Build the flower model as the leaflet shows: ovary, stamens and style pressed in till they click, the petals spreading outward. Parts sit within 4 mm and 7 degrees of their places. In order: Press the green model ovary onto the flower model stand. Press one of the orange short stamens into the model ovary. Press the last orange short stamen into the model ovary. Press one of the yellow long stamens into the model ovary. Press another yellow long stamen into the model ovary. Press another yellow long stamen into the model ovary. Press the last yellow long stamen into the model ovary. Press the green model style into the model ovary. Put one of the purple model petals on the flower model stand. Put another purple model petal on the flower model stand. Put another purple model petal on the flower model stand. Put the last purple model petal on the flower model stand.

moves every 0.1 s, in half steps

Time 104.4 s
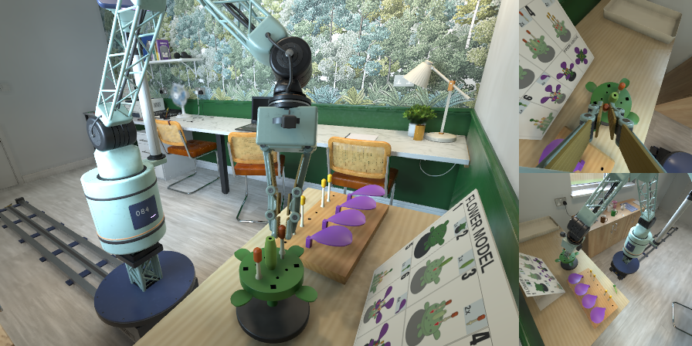C522 R509580367490591460403499523014e437437457

hold
hold
R500508500
R500514500
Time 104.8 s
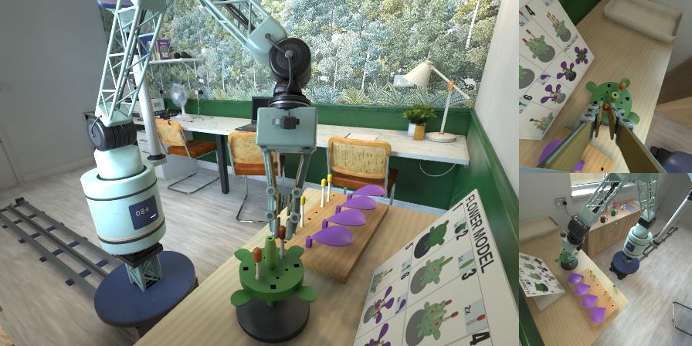C522 R509581367490591460403500523014e437437456

R500518500
R500516500
R500514500
R500516500
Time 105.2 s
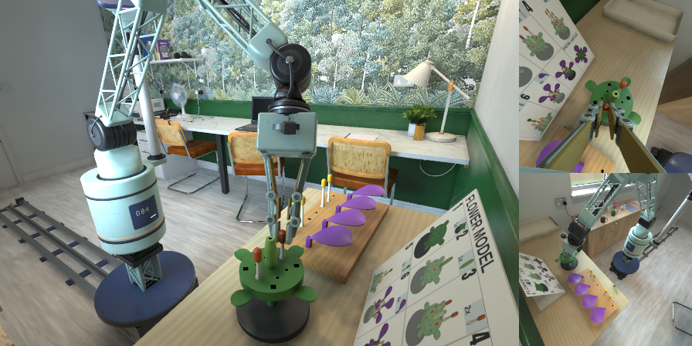C522 R509583367490591459403500523014e438438456

hold
hold
R500506500
R500500500
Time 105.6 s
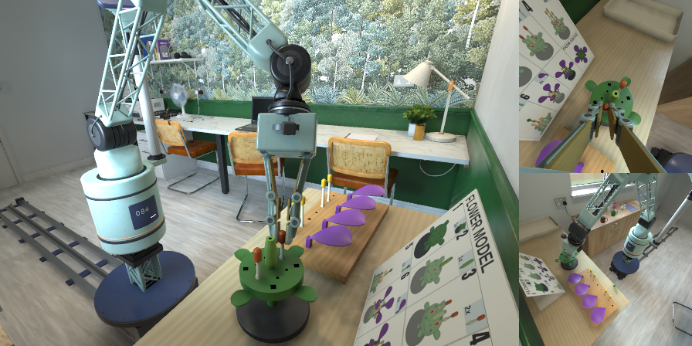C522 R509583367490591459403500523014e438438456

R500498500
hold
hold
R500498500500500500514
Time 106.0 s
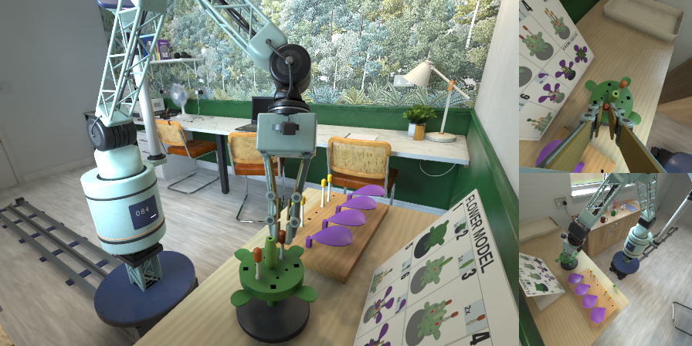C522 R509583367490591459403500523014e438438456

hold
hold
hold
hold
hold
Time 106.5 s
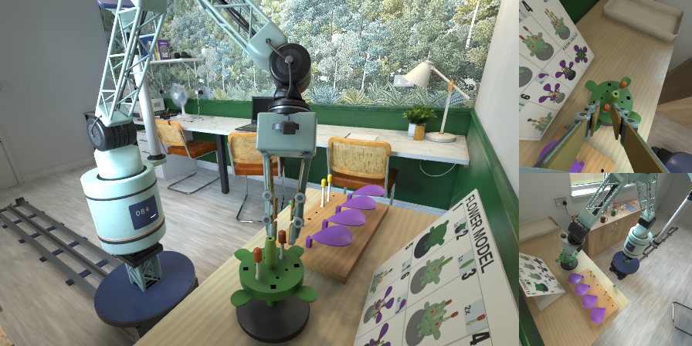C522 R509583367490591459403500523029e438437456

R501484504
R502456511
R506440532500490500500
R512444563500474500500
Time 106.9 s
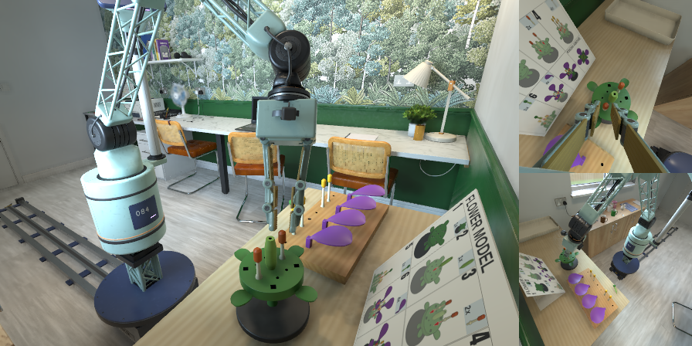C522 R509575370492591459402500520029e435433460

R515464590500462500500
R515484605500454500500
R518504607502448500500
R518516609504446501500
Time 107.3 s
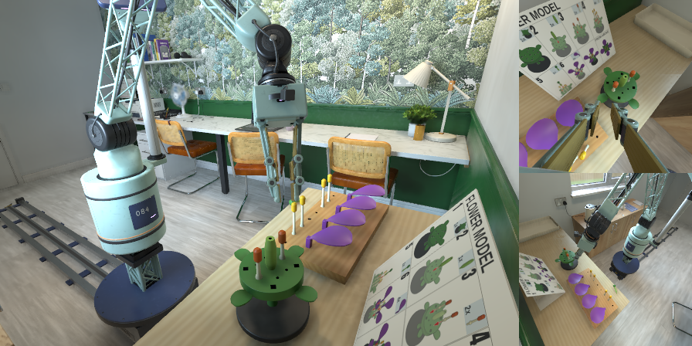C522 R513571392506590457401500487029e427423474

R519524605504446501500
R519532605504446501500
R519540595504452501500
R516548578506460499500
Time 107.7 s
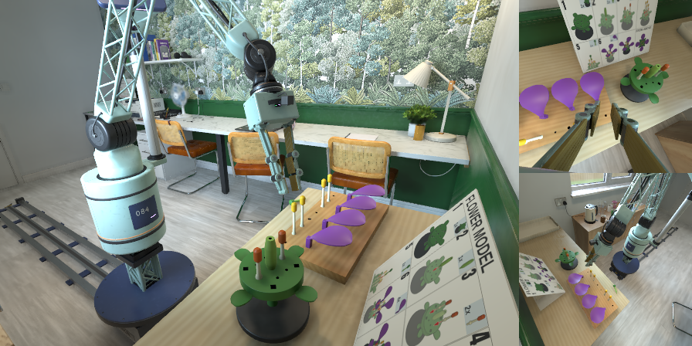C522 R517577414520590461413498450029e424418482

R514552554506468499500
R509548528504478499500
R504536509504488501500
R500518502504494501500
